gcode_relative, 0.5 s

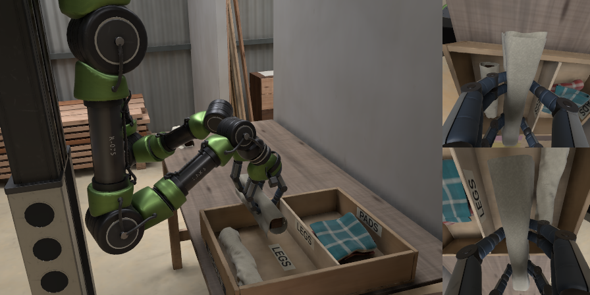R 431 -109 156, 5 11 -99, -100 -2 -5, 30, tips 0 -23 146, 12 24 147, -12 23 147. L 429 1 156, 5 -10 -99, 100 1 5, 28, tips 0 26 145, 12 -19 147, -12 -20 147. Base. Camera 92 -1023 685, 22 91 -35, 97 -25 -4

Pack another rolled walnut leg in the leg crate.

T1 G91 G1 X0.0 Y0.4 Z0.0 A0.0 B0.0 C0.0 S14.7
T2 G91 G1 X-0.2 Y0.3 Z0.1 A0.0 B0.0 C0.0 S14.0
M100 (base) -2.5 -69.3 0.0
